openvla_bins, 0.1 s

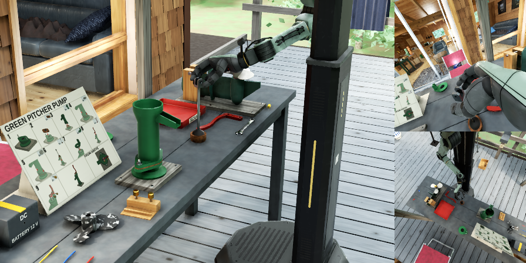R 13 -187 2393, -68 70 -21, -57 -32 76, 51, tips 20 21 149, 31 90 150, 8 91 150, -14 48 80. Base. Camera 1761, 1 -92 -38

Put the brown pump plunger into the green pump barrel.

128 128 128 128 128 128 111 128 128 128 128 128 128 128 128 128 128 128 128 128 128 128
